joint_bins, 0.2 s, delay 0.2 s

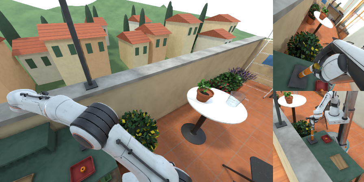R joints -56 41 62 -73 134 91, 469 426 1000, 0 0 -100, 8 -100 0, 18, tips 22 47 176, 34 87 178, 9 85 178, -15 61 79, -31 59 72. Torso joints 487. Base. Camera 26 143 1565, 77 -16 -62, -20 -98 0

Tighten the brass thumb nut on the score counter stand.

128 130 125 124 133 124 5 128 128 128 128 128 128 128 128 128 128 128 128 128 128 128 128 128 128 128
